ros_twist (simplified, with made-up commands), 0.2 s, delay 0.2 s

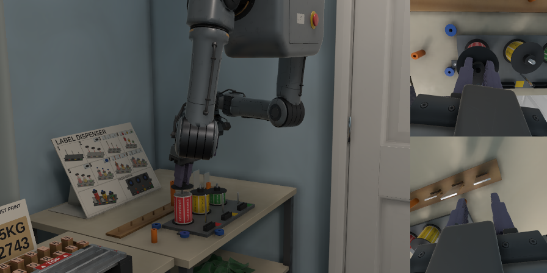R 424 -347 939, 14 0 -99, -17 -98 -3, 40. L 313 2 927, 20 -3 -98, -18 -98 0, 21. Base. Camera -547 1247 1347, 52 -84 -18, -85 -52 -2

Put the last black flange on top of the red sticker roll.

right_twist: {linear: {x: 0.000, y: 0.000, z: 0.000}, angular: {x: 0.00, y: 0.00, z: 0.00}}
right_gripper: {position: 0.040}
left_twist: {linear: {x: 0.006, y: 0.000, z: -0.011}, angular: {x: 0.00, y: 0.00, z: 0.00}}
left_gripper: {position: 0.000}
cmd_vel: {linear: {x: 0.000, y: 0.000}, angular: {z: 0.00}}
